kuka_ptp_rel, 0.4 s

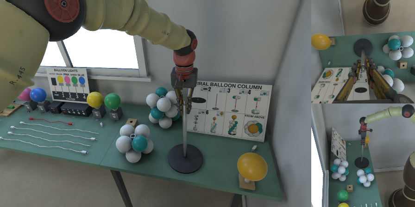R joints 0 25 23 74 0 58 -24, 701 1 329, 1 0 -100, -40 92 0, 16. Torso joints 339. Camera 192 -329 822, 57 56 -60, 63 -77 -10

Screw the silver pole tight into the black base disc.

PTP_REL {A1 0.08, A2 -0.36, A3 0.24, A4 0.29, A5 0.04, A6 -0.64, A7 46.60}
GRIP(0.0)
